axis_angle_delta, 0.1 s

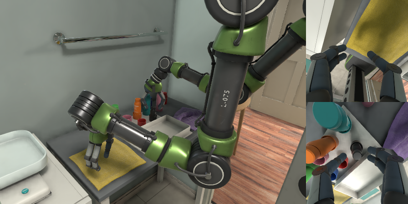R 635 -26 93, 2 -8 -100, -54 -84 6, 50, tips 0 -34 146, 12 33 146, -12 33 147. L 385 377 93, 3 5 -100, 54 -84 -3, 49, tips 0 34 145, 12 -33 146, -12 -33 146. Base. Camera -176 597 581, 72 -55 -41, -59 -81 5

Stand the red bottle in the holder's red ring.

right position: 0.2 -0.5 2.2; gripper: 5.0; thumb: 0.0 0.0 0.0; index: 0.0 0.0 0.0; middle: 0.0 0.0 0.0
left position: 0.0 0.0 0.0; gripper: 4.9; thumb: 0.0 0.0 0.0; index: 0.0 0.0 0.0; middle: 0.0 0.0 0.0
base: 0.0 0.0 0.0
